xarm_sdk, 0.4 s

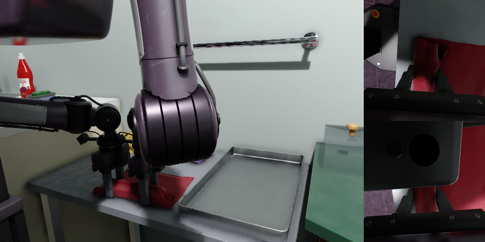R 284 -50 738, 0 0 -100, 100 7 0, 41. L 277 61 738, 0 0 -100, 100 7 0, 41. Base. Camera -257 -432 1104, 86 44 -25, 44 -90 -4
right.set_servo_cartesian([284.2, -50.2, 737.7, -179.9, -0.1, 94.0])
right.set_gripper_position(315)
left.set_servo_cartesian([276.7, 60.9, 737.7, -179.9, 0.0, 93.9])
left.set_gripper_position(314)
base.move(0.0, 0.0, 0.0)

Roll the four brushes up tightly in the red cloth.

right.set_servo_cartesian([285.9, -50.3, 735.7, -179.9, -0.1, 93.9])
right.set_gripper_position(247)
left.set_servo_cartesian([277.8, 61.2, 735.6, -179.7, 0.0, 93.9])
left.set_gripper_position(246)
base.move(0.2, 0.1, 0.0)
